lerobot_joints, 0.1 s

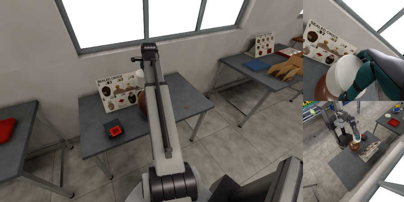R joints 34 112 104 3 -77 -4, 598 -340 413, -3 3 -100, 87 -50 -4, 93, tips 15 -19 118, 21 111 114, 4 111 119, -12 109 116, -28 104 97. Torso joints 622. Base. Head -42 45. Camera 15 115 885, 53 -47 -71, -67 -74 0
{"j1.pos": 33.9, "j2.pos": 111.6, "j3.pos": 104.0, "j4.pos": 2.6, "j5.pos": -77.0, "j6.pos": -3.6, "grip.pos": 100, "thumb_x.pos": 15.1, "thumb_y.pos": -18.8, "thumb_z.pos": 118.0, "index_x.pos": 20.9, "index_y.pos": 111.0, "index_z.pos": 114.4, "middle_x.pos": 4.4, "middle_y.pos": 111.5, "middle_z.pos": 119.2, "ring_x.pos": -12.0, "ring_y.pos": 109.1, "ring_z.pos": 116.2, "little_x.pos": -28.5, "little_y.pos": 103.5, "little_z.pos": 97.1, "t1.pos": 622.4, "forward.pos": 0.0, "left.pos": 0.0, "turn_left.pos": 0.0, "pan.pos": -41.9, "tilt.pos": 44.9}

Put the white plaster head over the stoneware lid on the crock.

{"j1.pos": 37.7, "j2.pos": 112.2, "j3.pos": 106.5, "j4.pos": 3.0, "j5.pos": -77.7, "j6.pos": -5.0, "grip.pos": 100, "thumb_x.pos": 13.3, "thumb_y.pos": 15.2, "thumb_z.pos": 124.0, "index_x.pos": 19.1, "index_y.pos": 91.2, "index_z.pos": 119.4, "middle_x.pos": 5.1, "middle_y.pos": 99.8, "middle_z.pos": 121.7, "ring_x.pos": -11.0, "ring_y.pos": 105.2, "ring_z.pos": 118.0, "little_x.pos": -28.5, "little_y.pos": 104.0, "little_z.pos": 96.6, "t1.pos": 622.6, "forward.pos": -0.2, "left.pos": -0.1, "turn_left.pos": 0.0, "pan.pos": -41.9, "tilt.pos": 44.9}
